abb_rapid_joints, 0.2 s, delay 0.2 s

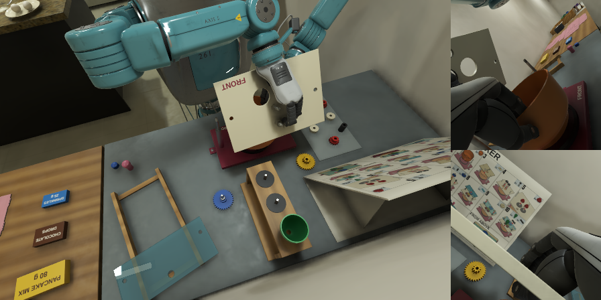R joints 120 17 -96 105 69 -86 104, 521 -7 201, 7 12 -99, 98 -21 5, 12, tips 14 32 122, 21 58 124, 5 60 121. L joints -44 145 34 132 132 16 -32, 405 32 106, 14 -37 -92, -30 87 -40, 0, tips 16 -39 123, 21 -51 125, 4 -50 125. Torso joints 262. Base. Camera 737 -277 603, -46 20 -87, 52 85 -8
T_ROB_R: MoveAbsJ [120.1,16.7,-95.9,105.1,68.8,-85.7,104.2], vmax, fine, tool0;
T_ROB_R: g_MoveTo 11.8;
T_ROB_R: Set_thumb [13.6,32.0,122.4];
T_ROB_R: Set_index [21.2,57.9,124.1];
T_ROB_R: Set_middle [4.9,59.7,121.2];
T_ROB_L: MoveAbsJ [-44.3,145.5,34.1,132.2,131.6,16.5,-32.5], vmax, fine, tool0;
T_ROB_L: g_MoveTo 0.0;
T_ROB_L: Set_thumb [15.6,-39.3,123.3];
T_ROB_L: Set_index [21.1,-51.4,124.7];
T_ROB_L: Set_middle [3.9,-49.9,125.1];
Set_torso [261.6];
Set_base [0.0,0.0,0.0];

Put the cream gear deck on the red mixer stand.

T_ROB_R: MoveAbsJ [120.2,16.6,-95.9,105.0,69.0,-85.8,104.1], vmax, fine, tool0;
T_ROB_R: g_MoveTo 0.0;
T_ROB_R: Set_thumb [15.9,66.9,106.5];
T_ROB_R: Set_index [20.3,45.8,119.7];
T_ROB_R: Set_middle [4.4,46.3,115.5];
T_ROB_L: MoveAbsJ [-47.1,146.1,34.0,131.2,130.6,17.6,-32.6], vmax, fine, tool0;
T_ROB_L: Set_thumb [20.3,-73.5,104.7];
T_ROB_L: Set_index [18.7,-28.7,111.8];
T_ROB_L: Set_middle [5.3,-36.3,117.0];
Set_base [0.0,-0.1,0.0];
